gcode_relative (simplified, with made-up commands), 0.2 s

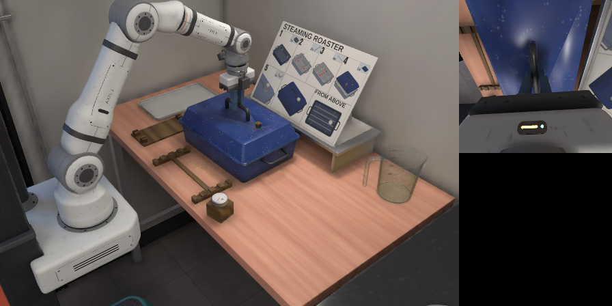R 625 46 1033, 0 0 -100, 100 3 0, 14. Base. Camera -194 -1014 1781, 49 66 -57, 80 -60 -2

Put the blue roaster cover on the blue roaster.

G91 G1 X0.0 Y0.0 Z0.0 A0.0 B0.0 C0.0 S0.4
